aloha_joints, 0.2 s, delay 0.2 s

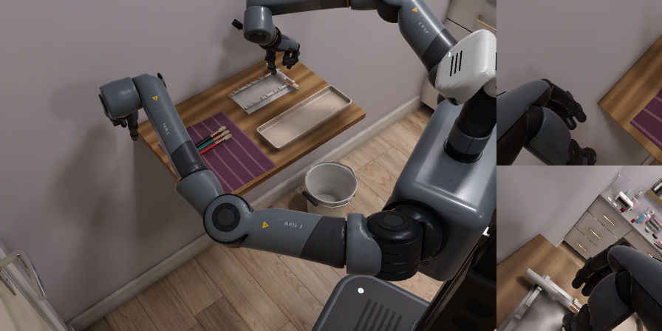R joints 99 58 -102 69 -92 104 -48, 596 -302 924, -1 2 -100, -30 -95 -2, 34, tips 17 21 124, 26 72 125, 6 72 125, -13 40 66. L joints 75 37 -45 58 72 -69 -3, 773 149 975, -1 1 -100, -84 55 1, 37, tips 17 -20 124, 26 -74 124, 6 -73 124, -13 -40 67. Torso joints 556. Base. Camera 61 722 1887, 34 -53 -78, -85 -52 -1
[1.314, 0.648, -0.785, 1.017, 1.261, -1.212, -0.049, 0.38, 0.017, -0.020, 0.124, 0.026, -0.074, 0.124, 0.006, -0.073, 0.124, -0.013, -0.040, 0.067, 1.721, 1.018, -1.779, 1.209, -1.606, 1.819, -0.841, 0.36, 0.017, 0.021, 0.124, 0.026, 0.072, 0.125, 0.006, 0.072, 0.125, -0.013, 0.040, 0.066, 0.556, 0.000, 0.000, 0.000]

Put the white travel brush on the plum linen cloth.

[1.312, 0.650, -0.785, 1.021, 1.260, -1.212, -0.047, 0.38, 0.017, -0.020, 0.124, 0.026, -0.073, 0.124, 0.006, -0.074, 0.124, -0.013, -0.040, 0.067, 1.701, 1.020, -1.824, 1.192, -1.584, 1.790, -0.790, 0.36, 0.017, 0.021, 0.124, 0.025, 0.072, 0.125, 0.006, 0.072, 0.125, -0.013, 0.040, 0.066, 0.557, 0.000, 0.000, 0.000]
